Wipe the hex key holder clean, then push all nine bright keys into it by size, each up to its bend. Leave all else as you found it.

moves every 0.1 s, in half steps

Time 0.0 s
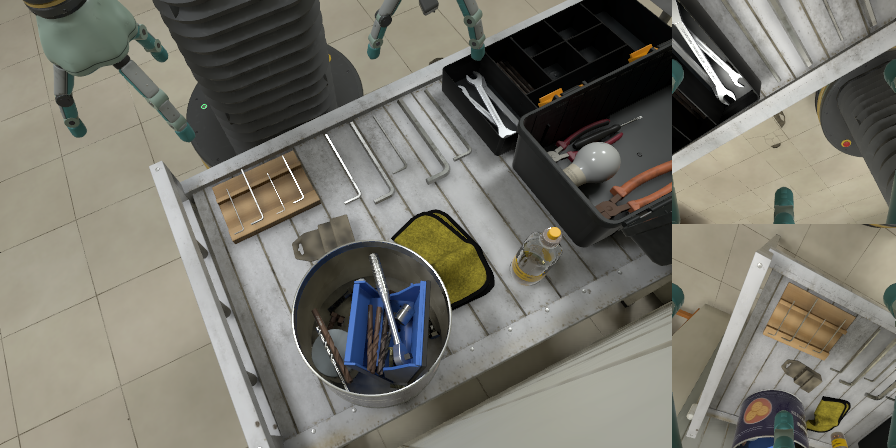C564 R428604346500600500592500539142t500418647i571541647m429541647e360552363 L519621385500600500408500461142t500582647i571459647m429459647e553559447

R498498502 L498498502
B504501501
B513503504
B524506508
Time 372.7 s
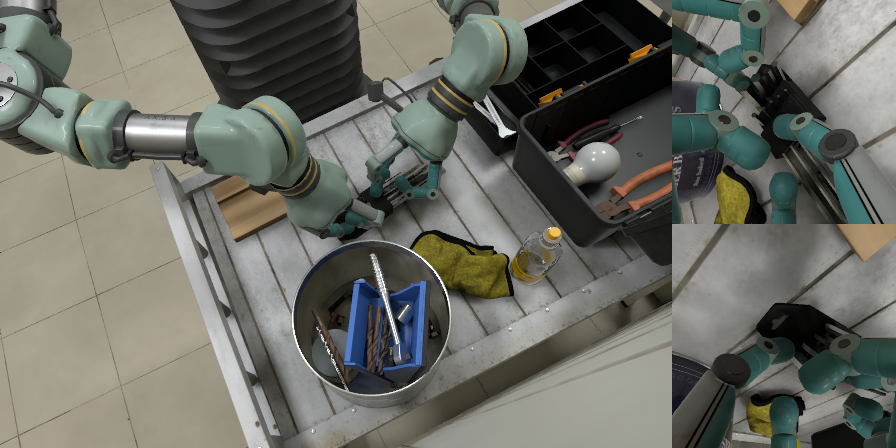C564 R487654324530595501571477566010t500501646i517510608m483510609e401591338 L499651337438565457472533590010t500500646i516490608m484490609e537635429

Rt500501500
R494500497t500499500
hold
hold
R498498502
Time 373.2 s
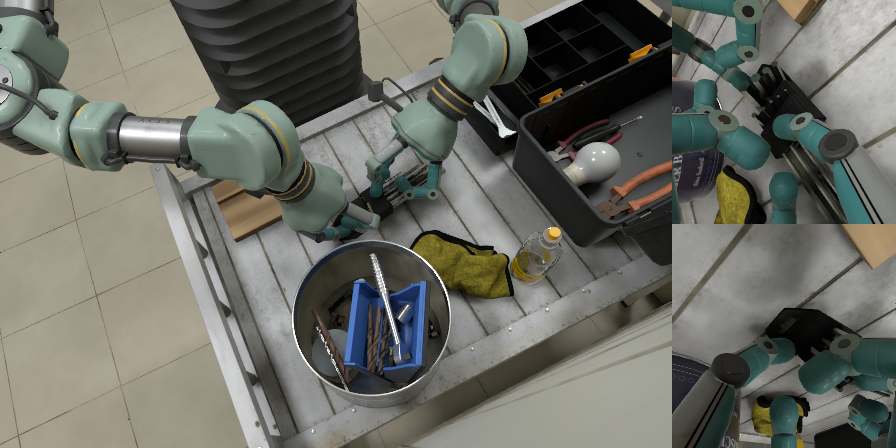C564 R486654323530595501571476566010t500500646i517510608m483510609e400591338 L499651337438565457472533590010t500500646i516490608m484490609e537635429

Rt500500501
hold
L496518504
R498492498 L496506504
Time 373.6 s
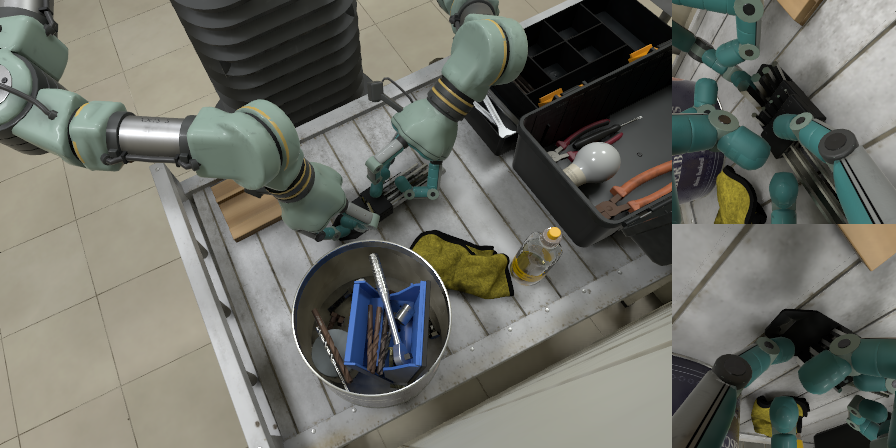C564 R485654323530595501571476566010t500500647i517510608m483510609e399591338 L499651337438565457472533590010t500500646i516490608m484490609e537635429

R496482498 L498494502t500521509
R494464501 L498486504
R493448507 L501478506
R501440514501502506500 L512460515t500514505
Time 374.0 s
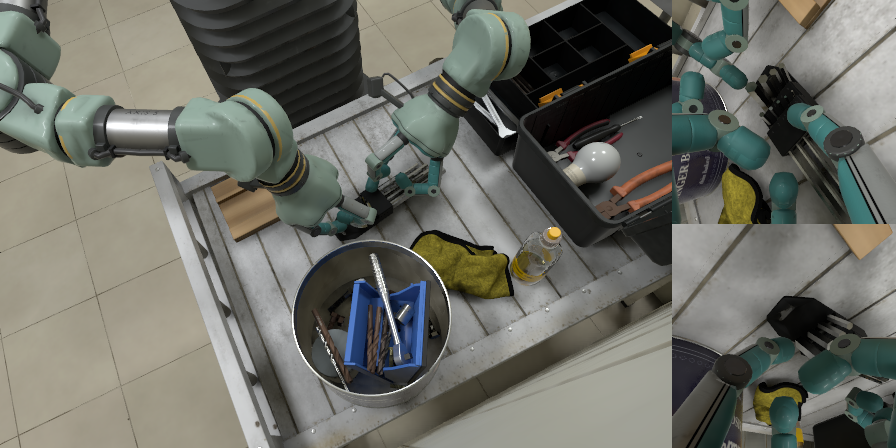C564 R485648323530595501571476566010t500500647i517510608m483510609e398588337 L499648337438566458472532591019t500515653i516490608m484490609e538634428

R516442522499506514500 L529438525t500512504
R535450533500512524500 L554418535t500493498
R546460540499514528500 L572414541t500485495
R544470536499514526500 L589422541t500483493
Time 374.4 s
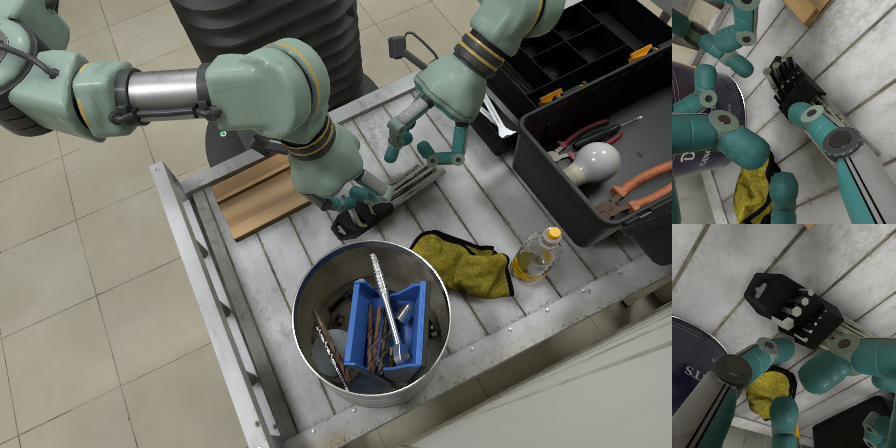C564 R490640329517599500578487561010t500500647i517510608m483510609e408580336 L509635343438566458472532591016t500509652i516490608m484490609e546629430

R533478527498510520500 L594436539t500489495
R518486514499506512500 L583454530t500493496
L562468520
L533482511
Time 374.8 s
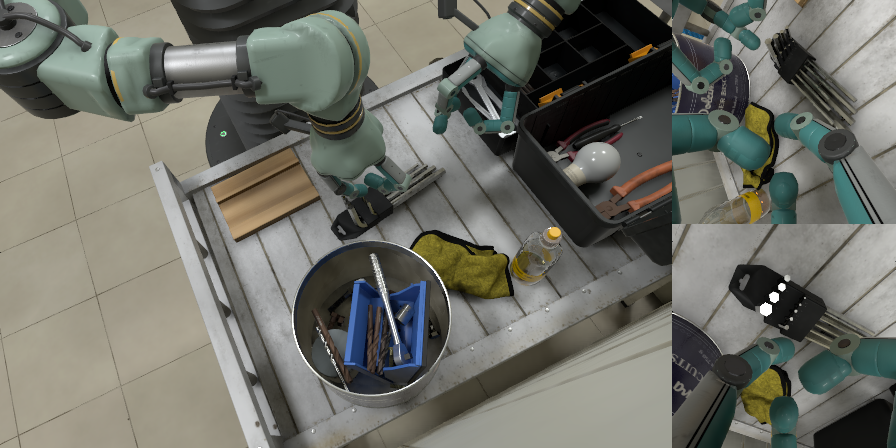C564 R493638331510600499581493558010t500500647i517510608m483510609e417576338 L523628348438566458472532591010t500500647i516490608m484490609e556622435

hold
hold
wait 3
R498500502
R496500502
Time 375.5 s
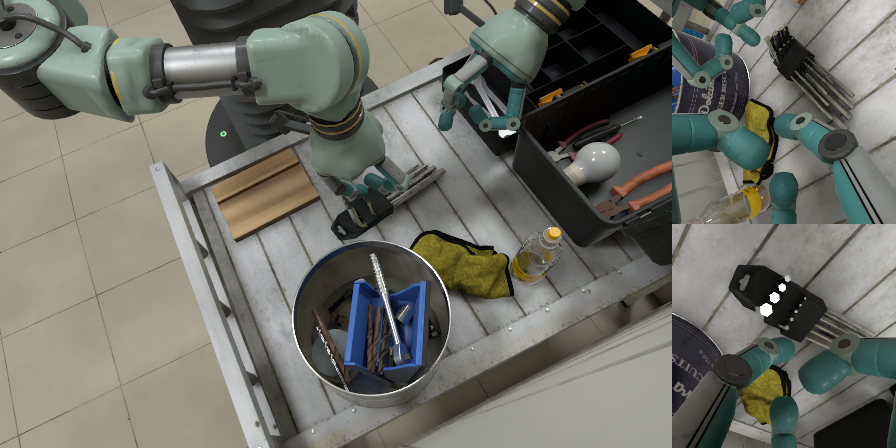C564 R493639331510599499581493558010t500500647i517510608m483510609e417576338 L524627348438566458472532591010t500500647i516490608m484490609e557621435

hold
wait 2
Rt500499500i500500501
Rt500488504i503501511m497502511
Rt500462508i517510531m483510531
